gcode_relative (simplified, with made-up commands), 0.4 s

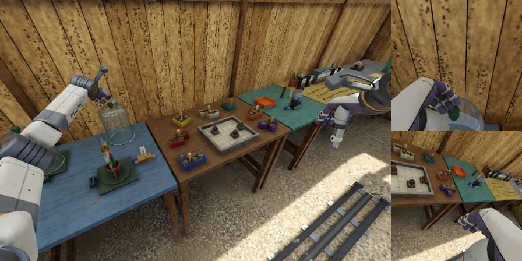R 582 -229 384, 0 0 -100, 100 0 0, 96, tips 15 -12 123, 21 106 124, 4 106 125, -13 107 122, -28 104 102. L 718 662 290, 58 -13 -81, -34 -93 -10, 52, tips 15 -13 124, 21 -80 125, 4 -81 126, -13 -81 122, -27 -83 110. Base. Camera 133 25 665, 75 23 -61, 29 -96 0

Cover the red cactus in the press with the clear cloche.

T2 G91 G1 X14.3 Y35.6 Z-6.5 A-5.4 B-1.8 C13.3 S52.6
